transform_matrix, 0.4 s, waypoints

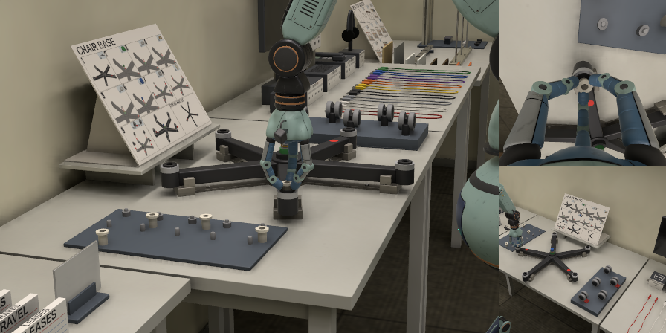R 409 23 86, 3 1 -100, 92 -40 2, 18, tips 0 -15 146, 17 9 147, -14 9 146. Base. Camera -81 1537 582, 34 -90 -28, -94 -35 -2
matrix: 0.395 0.918 0.026 0.409 0.919 -0.395 0.009 0.023 0.018 0.020 -1.000 0.086; gripper: 0.018; thumb: 0.000 -0.015 0.146; index: 0.017 0.009 0.147; middle: -0.014 0.009 0.146
base: 0.000 0.000 0.000

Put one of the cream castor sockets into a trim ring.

gripper: 0.033; thumb: 0.000 -0.025 0.146; index: 0.024 0.013 0.147; middle: -0.021 0.013 0.146
